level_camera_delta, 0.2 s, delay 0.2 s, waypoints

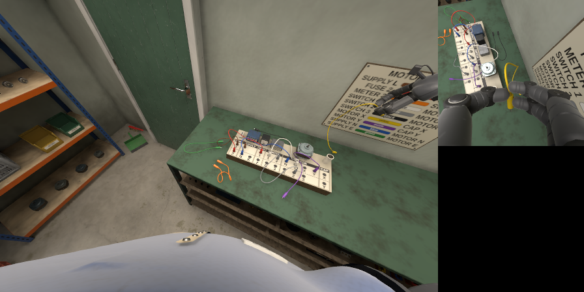R 650 384 491, -28 91 32, 73 -1 68, 1, tips 0 -14 159, 15 4 160, -15 13 161. Base. Camera 754, -1 79 62, 100 1 0

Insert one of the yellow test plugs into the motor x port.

R500350480518509518499t500506497i500496498m500494497 B500500500
